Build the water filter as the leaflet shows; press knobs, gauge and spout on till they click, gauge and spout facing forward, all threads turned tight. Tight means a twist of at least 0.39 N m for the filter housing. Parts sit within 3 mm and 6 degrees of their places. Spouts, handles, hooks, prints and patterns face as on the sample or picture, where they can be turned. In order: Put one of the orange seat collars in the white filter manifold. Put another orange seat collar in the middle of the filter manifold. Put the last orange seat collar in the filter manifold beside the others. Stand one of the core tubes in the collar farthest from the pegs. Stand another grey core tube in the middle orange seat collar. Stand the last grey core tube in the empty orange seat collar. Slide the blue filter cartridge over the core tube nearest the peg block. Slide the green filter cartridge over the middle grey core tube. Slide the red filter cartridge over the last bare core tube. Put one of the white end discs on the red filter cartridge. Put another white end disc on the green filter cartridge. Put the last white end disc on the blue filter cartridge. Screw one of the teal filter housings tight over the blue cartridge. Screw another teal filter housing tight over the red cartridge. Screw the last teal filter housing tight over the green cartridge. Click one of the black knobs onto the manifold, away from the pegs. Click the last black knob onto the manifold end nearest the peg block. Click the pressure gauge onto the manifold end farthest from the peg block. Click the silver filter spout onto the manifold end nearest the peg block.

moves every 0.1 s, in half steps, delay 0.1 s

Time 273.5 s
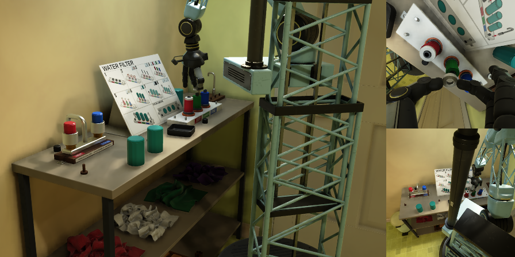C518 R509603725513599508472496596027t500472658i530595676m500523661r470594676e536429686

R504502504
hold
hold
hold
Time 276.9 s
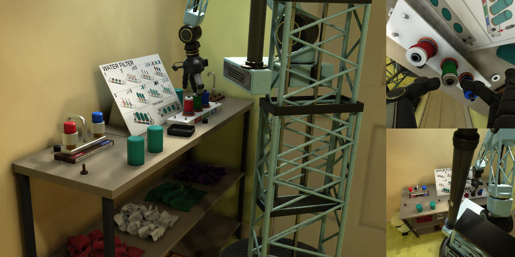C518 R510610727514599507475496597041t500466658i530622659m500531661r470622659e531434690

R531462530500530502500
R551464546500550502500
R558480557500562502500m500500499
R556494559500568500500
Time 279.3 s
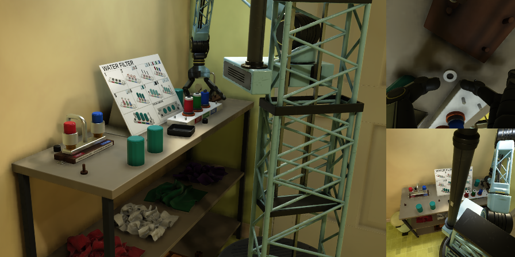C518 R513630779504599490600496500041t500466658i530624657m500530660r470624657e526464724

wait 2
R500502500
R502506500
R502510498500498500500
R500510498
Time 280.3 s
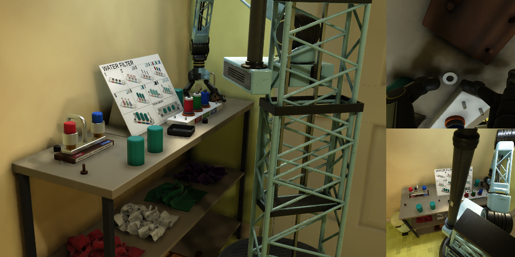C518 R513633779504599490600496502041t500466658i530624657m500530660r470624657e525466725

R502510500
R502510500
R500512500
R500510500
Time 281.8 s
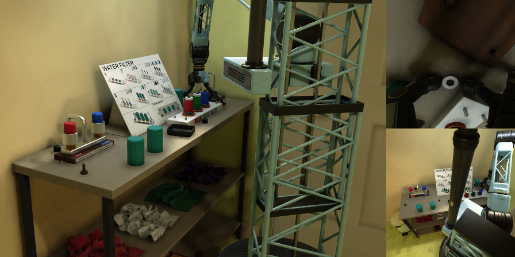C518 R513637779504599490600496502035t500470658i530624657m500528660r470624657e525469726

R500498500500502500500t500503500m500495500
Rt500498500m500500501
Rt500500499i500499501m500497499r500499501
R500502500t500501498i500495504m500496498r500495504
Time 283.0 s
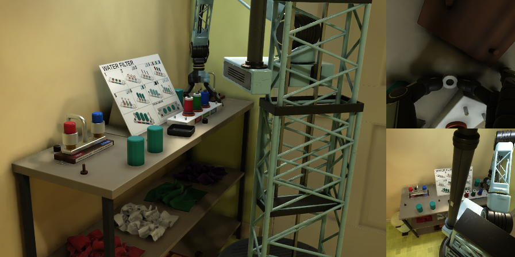C518 R513636779505599490600495500027t500472657i530612666m500523659r470611667e524469726

R510446497500492500500t500504499m500495499r500499501
R525416491500484500500i500497502m500495498r500497502
R546408481500474500500t500505498i500495503m500494497r500494503
R566416471498468500500t500506498i500493504m500492497r500493504
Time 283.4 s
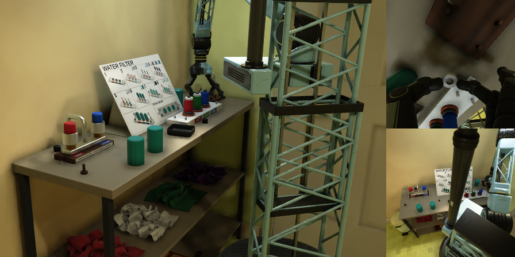C518 R517623777505599491600496508026t500473658i530608669m500522660r470608669e528460722

R575430460498464500500i500492504r500493504
R573438446500462498500i500492504m500491496r500494503
R545448427500462498500t500506497i500494503r500494503
R508456414498466498500i500495503r500495503
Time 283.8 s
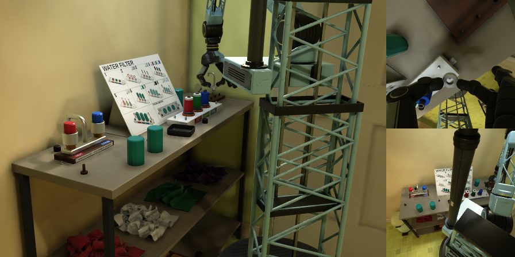C518 R532608768507599493594496535026t500473658i530599674m500523660r470600673e539443713

R473468416498470498500
R454480428498474498500
R450492442498480500500
R457502457498488500500
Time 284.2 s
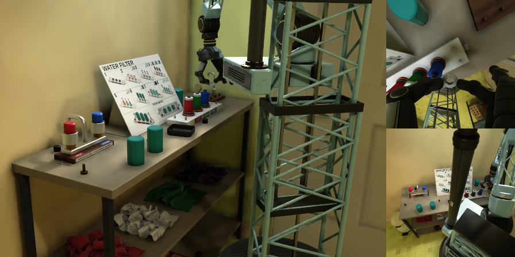C518 R526602751509599494584495554026t500473658i530596676m500523660r470596676e541433701

R469508472498494500500i500499500r500498500
R482512482
R491512491
hold
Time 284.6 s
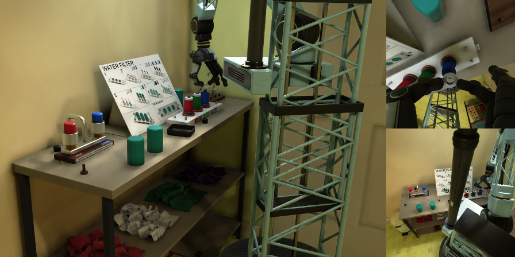C518 R520604746510599494582496558026t500473658i530594676m500523660r470594676e537434697

R500502500
hold
hold
R502502500502500502500
R502506500504500502500
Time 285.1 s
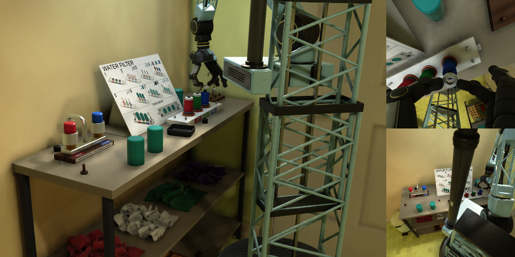C518 R519604745509599494582496558026t500473658i530594676m500523660r470594676e537434698

R502508500504500504500
R502510498504500504500
R502508500
R500508500
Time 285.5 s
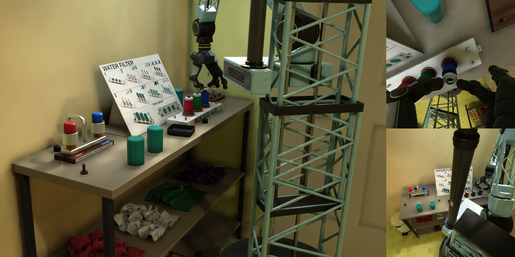C518 R520606745507600496582497557026t500473658i530594676m500523660r470594676e537434699

R498510500
R498510500
R498508500
R498508500
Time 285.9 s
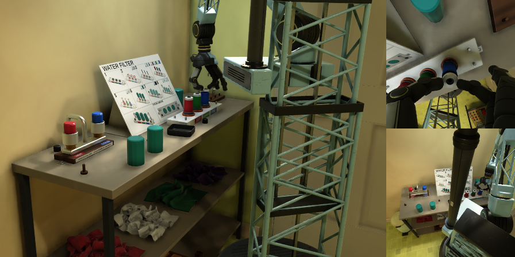C518 R520608745507600497582496557026t500473658i530594676m500523660r470594676e537435700

R500510502
R500510502
R500506500
hold
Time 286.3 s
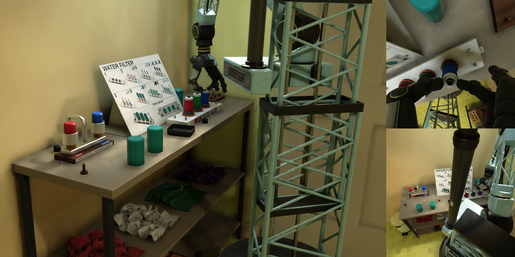C518 R519610746507600497582497557026t500473658i530594676m500523660r470594676e536437701

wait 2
R500502500500502500500t500503499m500495498
R500502500500504500500t500500501m500499500
R502500500t500499500m500501500
R502500500500502500500
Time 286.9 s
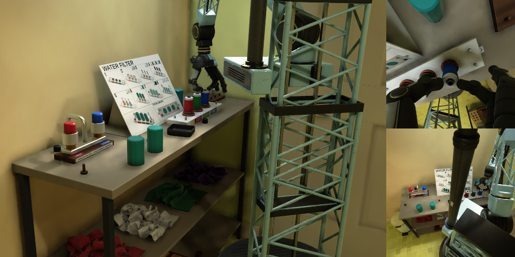C518 R519610745506600497583497556026t500473658i530594676m500523660r470594676e535437701

Rt500498500m500502500
Rt500497500i500506497m500503500r500506498
Rt500495500i500518491m500506500r500518491
Rt500495500i500520489m500506500r500520489
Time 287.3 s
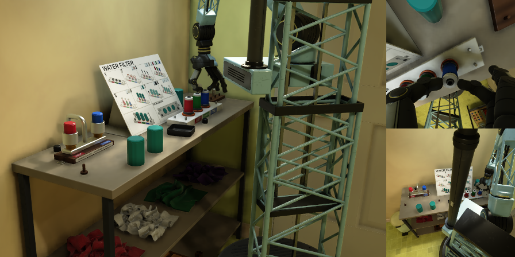C518 R519610746506600496583497556030t500471658i530595676m500525660r470595676e536437701

Ri500518488r500518488
Rt500498500i500512491r500514490
Ri500510492r500510492
R500492500
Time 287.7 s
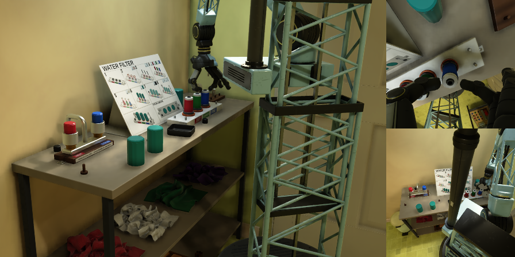C518 R519610746506600496583497556040t500467658i530618663m500530660r470618662e536437701

R500476500i500503497r500503497
R500462500
R500456500
R500466500i500501499
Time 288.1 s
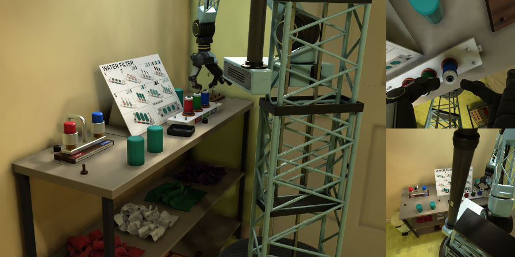C518 R519606746506600497583497556041t500466658i530624658m500530660r470624657e537434698

R500482500
hold
hold
hold
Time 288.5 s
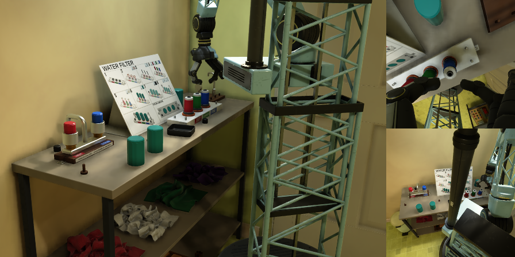C518 R519601746506600497583497556041t500466658i530624657m500530660r470624657e539431695

Rt500499502m500502502
Rt500489512m500513511
Rt500466520m500535518
Rt500453517m500550515
Rt500457507m500544506
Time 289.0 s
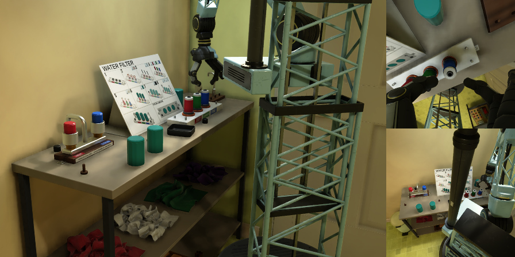C518 R519601746506600496583497556068t500455670i530624657m500546672r470624657e539431695

Rt500474500
Rt500485497
Rt500492498
Rm500501500
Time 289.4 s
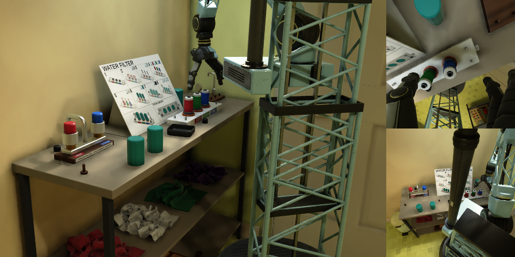C518 R519601746506600496583497556152t500411677i530624657m500590678r470624657e539431695

R499494494500498500500t500501500m500497500
R496484483500492500500t500506500m500494500
R488476460500482500500t500509500m500491500
R476478427502468500500t500510499m500490499
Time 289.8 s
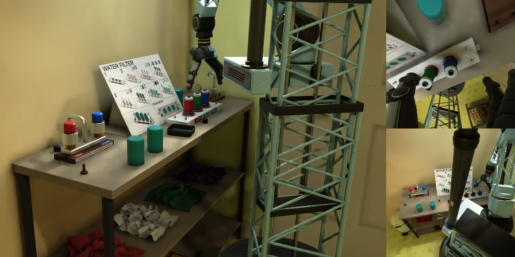C518 R519600744507600497582497558152t500411677i530624657m500587679r470624657e540430694

R467488402502458500500t500509499m500490499
R464496391500448500500t500508499m500490499
R464502393500444502500t500507499m500490500
R465504397500440502500t500506499m500490500
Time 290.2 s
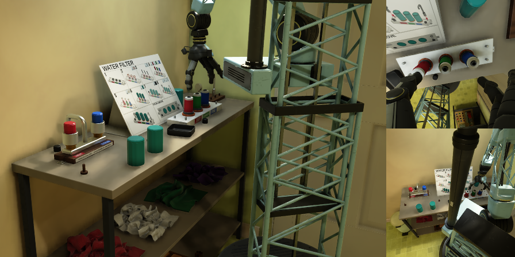C518 R512597726507600500561496579128t500422676i530624657m500573678r470624657e540425683

R465504397500438502500t500507500m500489500
R467502402500436502500t500508500m500489500
R469502404498436502500t500508500m500488500
R470502406498436502500t500509500m500494500
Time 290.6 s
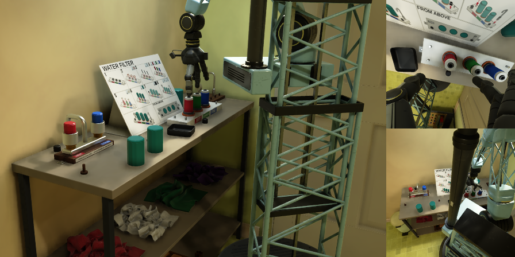C518 R504597704505600503519496598107t500430676i530624657m500560678r470624657e539422673

R468502408498434502500t500509500m500495500
R468502408498434502500t500509500
R470502408498434502500t500509500
R472502408498434502500t500499500i500499501m500495500r500499501
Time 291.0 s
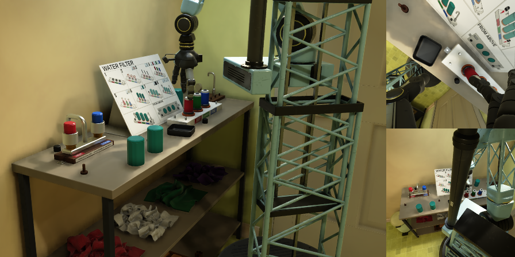C518 R497598684502600504470497595090t500439676i530624657m500553678r470624657e538422666

R470502408498434502500t500497500i500501500m500499500r500501500
R468504408498434502500t500501500
R468504408498434502500t500505500e485506486
R468502406498436500500
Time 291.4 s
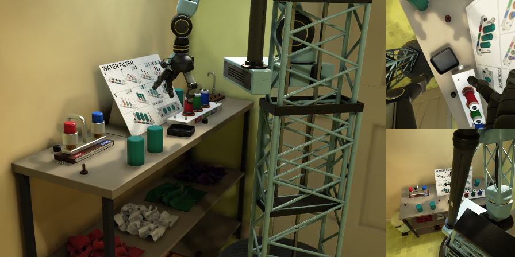C518 R491598667500600504432497574087t500440676i530625657m500551678r470626656e535422659

R468502406498436500500t500501500m500498500
R469504402496438500500t500502500m500501500
R467504400496440502500
R465502399498442502500m500501500
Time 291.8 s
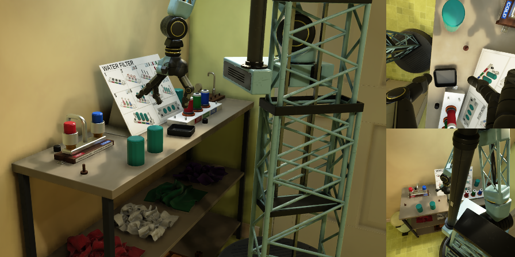C518 R483599644498600502404498528083t500444676i530624658m500551678r470623658e530424655

R467504402498448500500
R468508408498456500500
R473514420498464500500
R477518433498474502500
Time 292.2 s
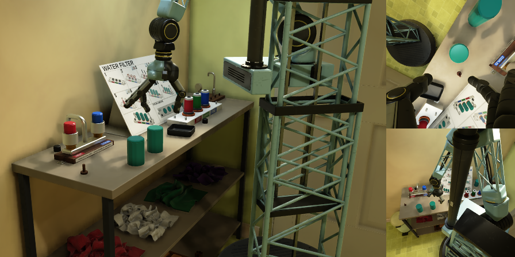C518 R476600623498600500401498489083t500445676i530624658m500551678r470623658e524428650

R485522452498482502500
R491522471
R496520485498496500500
R498512496
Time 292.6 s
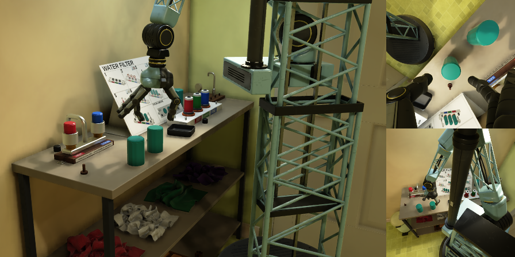C518 R472605612498600499403497474083t500445676i530624658m500551678r470623658e517433645

R500504500
hold
hold
hold
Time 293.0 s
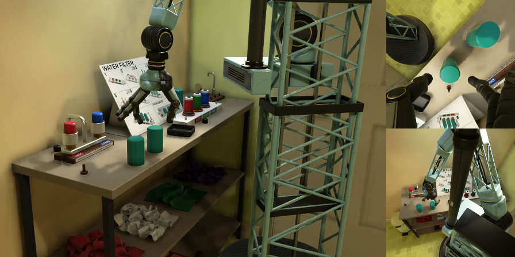C518 R471606611498600499404497474083t500445676i530624658m500551678r470623658e516434645

R500506500t500503500m500497500
R502512500t500505500m500495500
R502518498m500495500
R500520498t500505500m500495500
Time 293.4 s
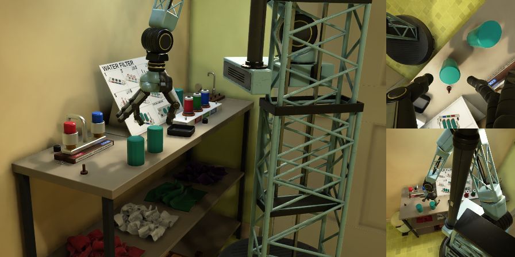C518 R472608611498600499404497474077t500448676i530624658m500548678r470623658e515435644

R500522498t500505500m500495500
R500522500t500505500m500495500
R500520500t500505500m500495500
R500514500t500505500m500495500
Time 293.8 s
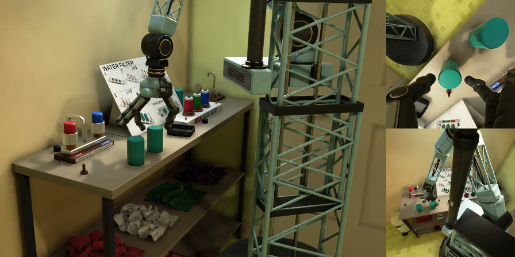C518 R471613611498600499404498474066t500453676i530624658m500543678r470623658e511438642

R502508500t500505500m500495500
Rt500505500m500495500
Rt500505500m500495500
Rt500505500m500495500
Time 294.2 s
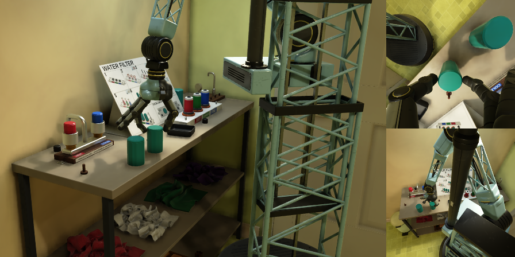C518 R472615611498600499404497474055t500459676i530624658m500537678r470623658e510439641

Rt500506499i500500499m500492499r500501499
Rt500516496i500497502m500475493r500498502
Rt500527492i500494505m500460485r500494505
Rt500529491i500493505m500457483r500491507
Rt500530490i500494504m500456482r500491507
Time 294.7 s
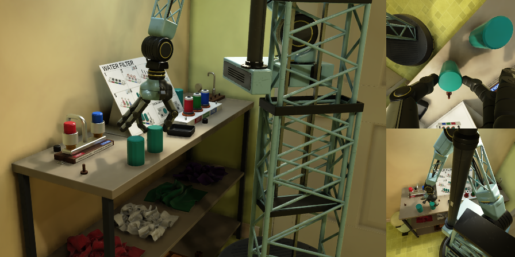C518 R472615611498600499404497474051t500461676i530616665m500535678r470618663e510439641

Ri500496503r500494504
R500498500i500499500r500497502
R500488500i500501499
R502474504
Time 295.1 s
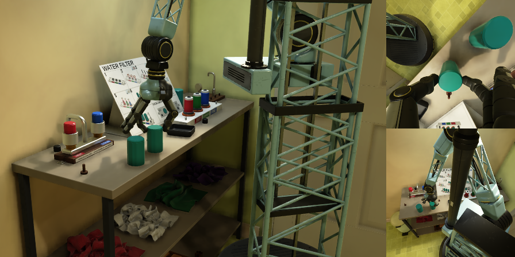C518 R472614611498600499404497474051t500462675i530606671m500535678r470606672e510439641

R508448521500490500500
R514428538500478500500
R520432557500472500500
R525452567500468500500
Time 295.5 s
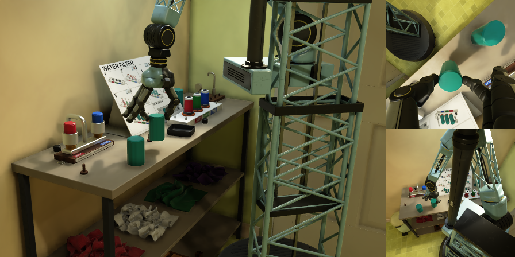C518 R473603616497600498407497464050t500462675i530603673m500535678r470606672e518432648

R522466573500466500500
R524474575500466498500
R526478575500466498500
R526482573500464498500
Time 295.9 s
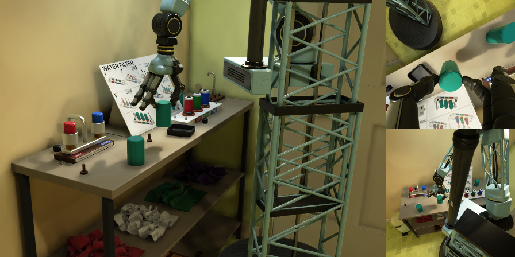C518 R479596631498600498419497442050t500462675i530603673m500535678r470606672e529426663

R524482573500462500500
R524484573500460500500
R524486571500460500500
R524486571500460498500
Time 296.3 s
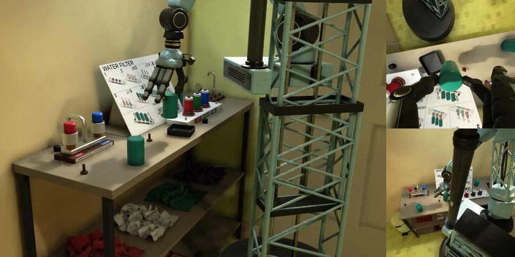C518 R484592647498600497439496421050t500462675i530603673m500535678r470606672e538424677

R522486571502458498500
R524486569502458500500
R525486567500458500500
R524486569500458500500
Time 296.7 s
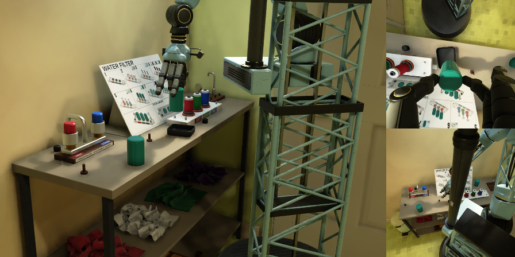C518 R489589662499600497466496406050t500462675i530603673m500535678r470606672e548423688

R522486569500458500500
R522486569500456500500
R524486569502456498500
R526486573502454498500
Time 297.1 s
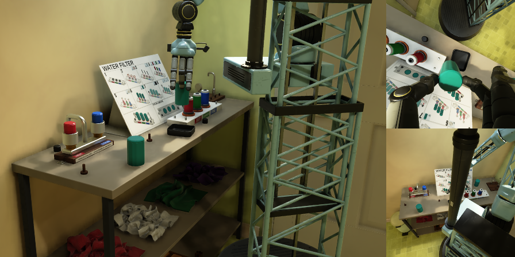C518 R494586676499600496498496400050t500462675i530603673m500535678r470606672e560424699

R524484575500452500500
R525484579500452500500
R529484582502450500500
R529482584502448500500
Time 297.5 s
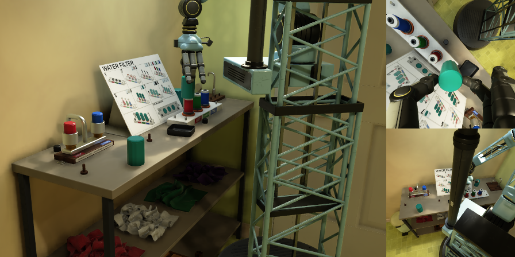C518 R500582693501600496534496406050t500462675i530603673m500535678r470606672e573426709

R530482588500448500500e576524553
R531482596500448500500e578530553
R533482600502448500500e579530547
R535482601502448500500e578532541
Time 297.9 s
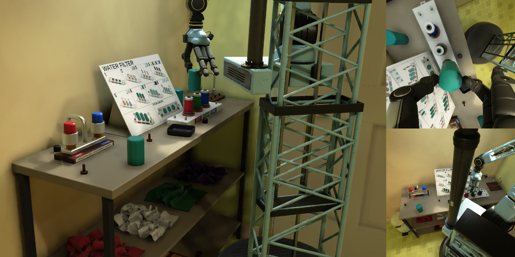C518 R507578713501600497567497426050t500462675i530603673m500535678r470606672e590431720

R534484605502450500500e576536539
R536496609500454500500
R536516607502458500500
R532540592502466498500
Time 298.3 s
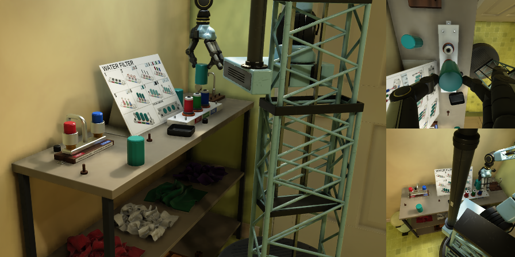C518 R515576735501600497589498455050t500462675i530603673m500535678r470606672e607439729

R518562554502482498500
R504576519
R498572500502500500500
R498560498
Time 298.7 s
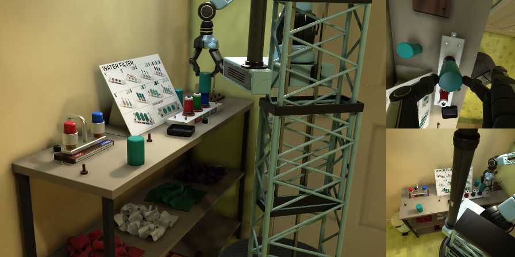C518 R519588745502600498594498466050t500462675i530603673m500535678r470606672e610450739

R500548498
R500538498
R500526498
R500516500
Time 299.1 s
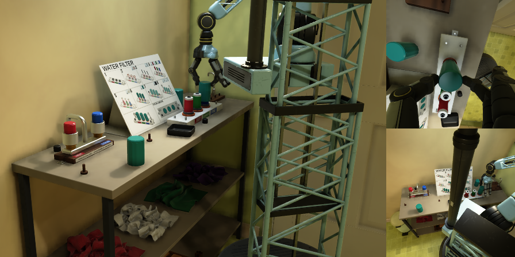C518 R518600745502600498594498466050t500462675i530603673m500535678r470606672e606455744

R500508500
Re502506504
hold
hold
